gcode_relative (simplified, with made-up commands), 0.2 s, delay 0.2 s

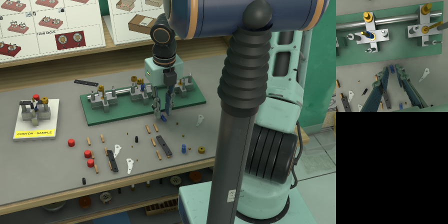R 463 113 44, -1 0 -100, 21 -98 0, 24. Camera -565 379 979, 72 -20 -66, -24 -97 2

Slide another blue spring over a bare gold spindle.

G91 G1 X0.1 Y0.2 Z-5.4
